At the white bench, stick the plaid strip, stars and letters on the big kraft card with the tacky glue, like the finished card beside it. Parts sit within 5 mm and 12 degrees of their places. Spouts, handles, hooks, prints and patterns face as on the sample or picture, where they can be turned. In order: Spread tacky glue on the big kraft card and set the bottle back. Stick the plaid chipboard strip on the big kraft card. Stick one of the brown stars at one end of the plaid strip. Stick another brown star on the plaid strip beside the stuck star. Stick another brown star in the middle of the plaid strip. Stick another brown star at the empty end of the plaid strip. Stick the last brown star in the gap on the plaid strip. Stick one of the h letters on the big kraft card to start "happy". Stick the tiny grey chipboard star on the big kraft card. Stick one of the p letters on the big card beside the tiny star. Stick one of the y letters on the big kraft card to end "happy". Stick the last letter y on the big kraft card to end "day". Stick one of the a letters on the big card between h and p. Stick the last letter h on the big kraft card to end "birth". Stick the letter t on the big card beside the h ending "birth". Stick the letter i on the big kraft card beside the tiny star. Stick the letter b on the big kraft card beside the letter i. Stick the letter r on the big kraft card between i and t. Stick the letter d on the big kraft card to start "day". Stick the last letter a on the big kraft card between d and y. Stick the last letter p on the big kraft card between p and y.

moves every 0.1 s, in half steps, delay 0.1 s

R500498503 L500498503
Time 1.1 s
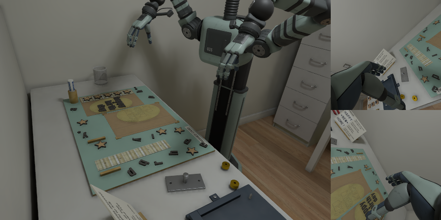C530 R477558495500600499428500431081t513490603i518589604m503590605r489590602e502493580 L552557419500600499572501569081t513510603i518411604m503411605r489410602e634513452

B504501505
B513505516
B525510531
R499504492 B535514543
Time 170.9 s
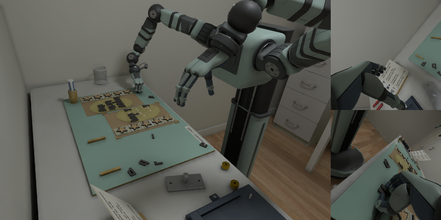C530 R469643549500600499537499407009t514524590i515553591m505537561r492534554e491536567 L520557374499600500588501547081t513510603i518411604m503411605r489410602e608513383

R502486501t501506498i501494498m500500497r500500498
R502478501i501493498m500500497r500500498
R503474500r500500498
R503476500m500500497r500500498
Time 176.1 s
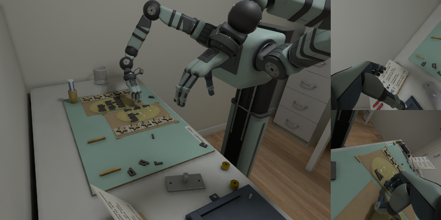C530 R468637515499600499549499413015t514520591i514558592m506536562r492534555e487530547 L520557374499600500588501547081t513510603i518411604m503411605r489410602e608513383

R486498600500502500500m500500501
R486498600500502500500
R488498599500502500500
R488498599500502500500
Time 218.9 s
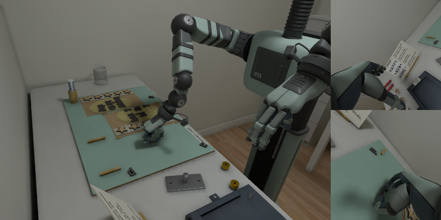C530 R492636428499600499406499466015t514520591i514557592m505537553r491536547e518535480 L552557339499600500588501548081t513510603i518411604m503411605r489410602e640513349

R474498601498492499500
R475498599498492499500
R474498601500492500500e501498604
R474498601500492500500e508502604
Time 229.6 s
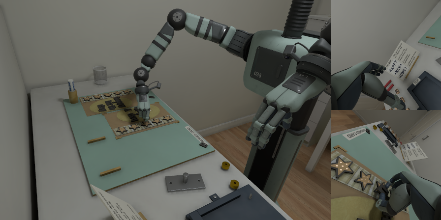C530 R484636469499600499520499402008t515524590i515553591m505537553r491536547e516535518 L552557339499600500588501548081t513510603i518411604m503411605r489410602e640513349

R511496591501464498500
R507498576500470500500
R507506553500480500500
R506512532500488500500
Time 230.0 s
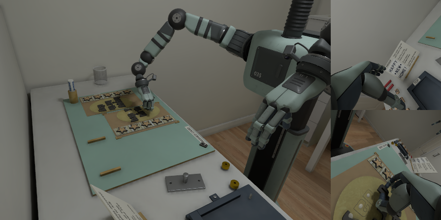C530 R486636491500600499547499412008t515524590i515553591m505537553r491536547e517537523 L552557339499600500588501548081t513510603i518411604m503411605r489410602e640513349

R503516515502494501500
R504518505503498500500
R502516501
R503512500500500500500
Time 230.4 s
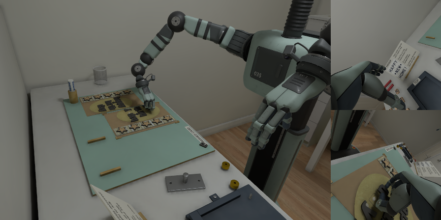C530 R486640494500600500551500414008t515524590i515553591m505537553r491536547e516540522 L552557339500600500588501548081t513510603i518411604m503411605r489410602e640513349

R501506498
hold
hold
hold
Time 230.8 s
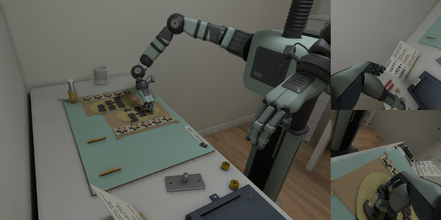C530 R486642494500600499551499414008t515524590i515553591m505537553r491536547e516541522 L552557339499600500588501548081t513510603i518411604m503411605r489410602e640513349

hold
hold
R504498498
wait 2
R503498500
hold
Rt500504498i501495498
Rt500501499i500498499
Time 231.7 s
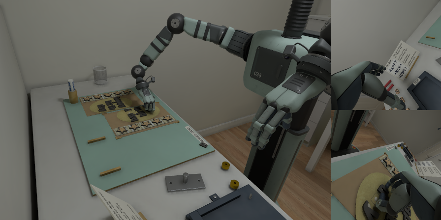C530 R486641493500600499551499414008t515524590i515553591m505537553r491536547e516540522 L552557339500600500588501548081t513510603i518411604m503411605r489410602e640513349

Rt500499500i500501500
hold
Rt500498500i500501500
Ri500501500
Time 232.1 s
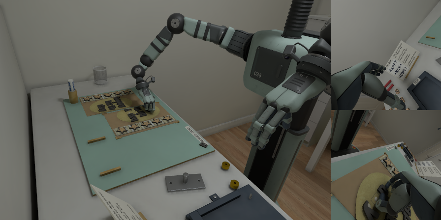C530 R486641493500600499551499414010t515523590i515554591m505537553r491536547e516540522 L552557339499600500588501548081t513510603i518411604m503411605r489410602e640513349

Rt500497500i500503500
Ri499504500m500500501r500500501
Rm500499505r500499504
Rm500500505
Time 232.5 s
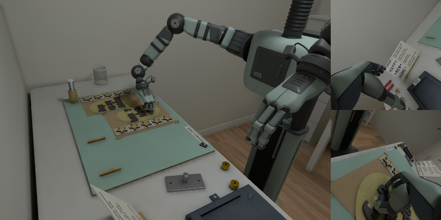C530 R486641493500600499551499414014t514521590i515557591m505537553r491536547e516540522 L552557339500600500588501548081t513510603i518411604m503411605r489410602e640513349

R502496501i500501500m500500505r500499505
R503488500m500500505r500499504
R505478496r500499504
R517476485500496500500
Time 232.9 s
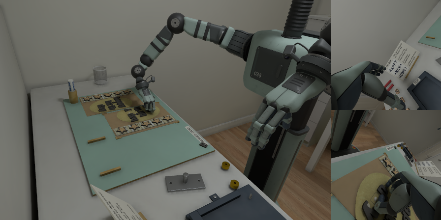C530 R486640493500600499551499414015t514520590i514559591m505537561r491534554e516538522 L552557339500600500588501548081t513510603i518411604m503411605r489410602e640513349

R532482471500494500500m500500501
R548490451500492500500
R561494436500488500500
R570498428500486500500
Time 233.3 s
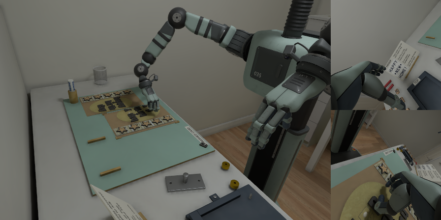C530 R492637487500600499554499416015t514520590i514559591m505537562r491534555e517533518 L552557339500600499588501548081t513510603i518411604m503411605r489410602e640513349

R574498423500486500500e501478456
R574498426500488500500e501484456
R571498426500488500500
R573498425498486499500
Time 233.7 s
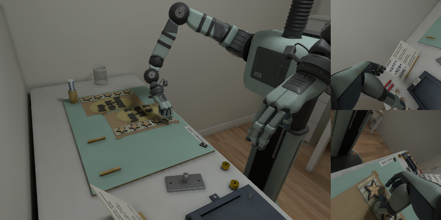C530 R510637468500600500564500423015t514520590i514559591m505537562r491534555e517527505 L552557339500600500588501548081t513510603i518411604m503411605r489410602e640513349

R573498425498486499500
R573498425500486500500
R573498425500486500500
R574500426500488500500
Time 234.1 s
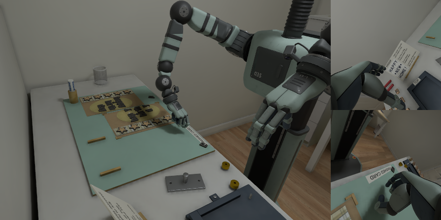C530 R526637451500600500572500430015t514520590i514559591m505537562r491534555e519526491 L552557339500600500588501548081t513510603i518411604m503411605r489410602e640513349

R569500429499488502500
R560498438497488500500
R552498449498490499500
R540498460500492500500
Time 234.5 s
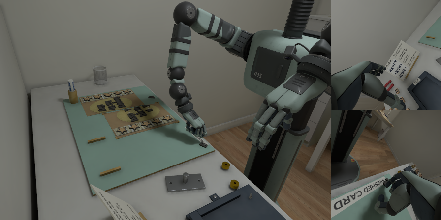C530 R540636436500600499578499437015t514520590i514559591m505537562r491534555e522526478 L552557339499600500588501548081t513510603i518411604m503411605r489410602e640513349

R528498473
R519500482498498499500
R514500488498498499500
hold
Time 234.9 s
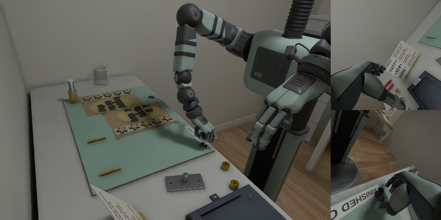C530 R546637430500600499580499440015t514520590i514559591m505537562r491534555e524527474 L552557339499600500588501548081t513510603i518411604m503411605r489410602e640513349

hold
R500498503
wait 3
R499500504
hold
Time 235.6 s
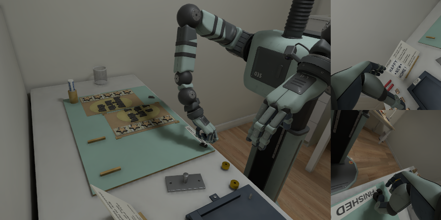C530 R546636429500600499580499440015t514520590i514559591m505537562r491534555e524527474 L552557339499600500588501548081t513510603i518411604m503411605r489410602e640513349

hold
hold
R500510503t499496500i499504500
R499520504t499494500i499505500
R499524504t499495500
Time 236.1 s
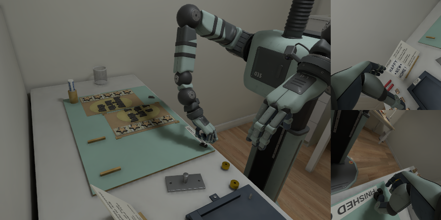C530 R546638429500600499580499440018t514518590i514561591m505537562r491534555e523529473 L552557339499600500588501548081t513510603i518411604m503411605r489410602e640513349

R499520502
R502516501i500501500
R502510501
R500506503
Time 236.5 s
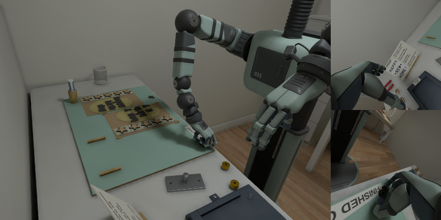C530 R545642430500600499580499440023t513514590i513564591m505537562r491534555e522532472 L552557339499600500588501548081t513510603i518411604m503411605r489410602e640513349

R500502503
hold
hold
Rt500503500i500497501
Rt500505500i500496501
